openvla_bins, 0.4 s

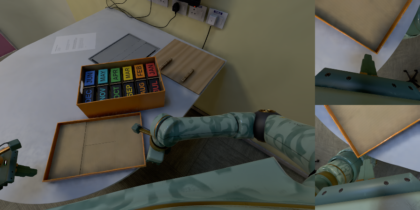R -24 192 547, -24 60 77, 18 -75 64, 0. L -459 247 515, 25 54 80, 47 66 -59, 0. Base. Head -11 57. Camera 626, 0 -54 -84

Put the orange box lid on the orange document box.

128 139 144 128 129 130 0 128 138 144 128 128 128 0 128 128 128 128 128
